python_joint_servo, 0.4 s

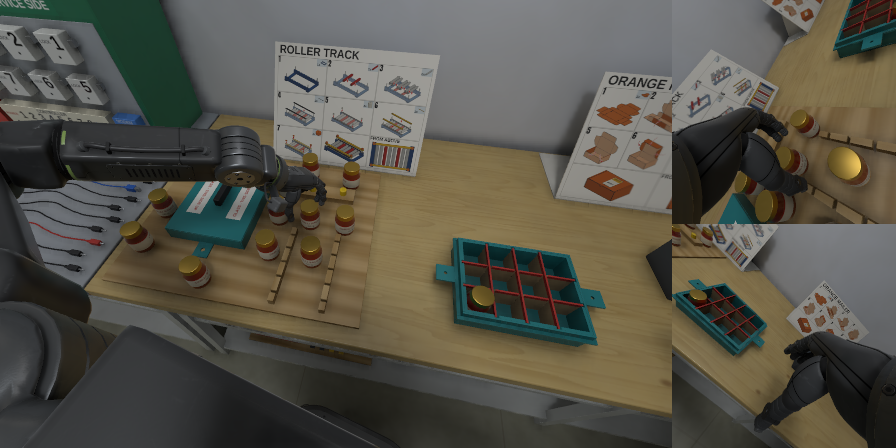R joints 46 121 -54 127 109 -37 -6, 356 -422 243, 0 0 -100, 97 26 0, 81, tips 13 -10 103, 18 89 104, 3 90 105, -11 90 102, -24 88 86. L joints 94 73 -111 124 59 -44 38, 464 241 125, 0 0 -100, -90 43 0, 59, tips 12 -3 105, 20 -75 105, 5 -75 105, -9 -34 55, -18 -33 50. Torso joints 722. Base. Head 23 52. Camera 121 29 585, 57 24 -79, 39 -92 0
right.servo_j([0.806, 2.120, -0.950, 2.223, 1.902, -0.653, -0.110])
right.gripper.move(0.081)
right.move_thumb(0.013, -0.010, 0.103)
right.move_index(0.018, 0.089, 0.104)
right.move_middle(0.003, 0.090, 0.105)
right.move_ring(-0.011, 0.090, 0.102)
right.move_little(-0.024, 0.088, 0.086)
left.servo_j([1.647, 1.282, -1.937, 2.169, 1.029, -0.763, 0.671])
left.gripper.move(0.059)
left.move_thumb(0.012, -0.003, 0.105)
left.move_index(0.020, -0.075, 0.105)
left.move_middle(0.005, -0.075, 0.105)
left.move_ring(-0.009, -0.034, 0.055)
left.move_little(-0.018, -0.033, 0.050)
torso.move(0.722)
base.move(0.000, 0.000, 0.000)
head.move(0.399, 0.909)

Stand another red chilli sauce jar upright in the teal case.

right.servo_j([0.804, 2.119, -0.949, 2.223, 1.899, -0.653, -0.108])
left.servo_j([1.652, 1.563, -1.915, 2.006, 1.400, -0.688, 0.092])
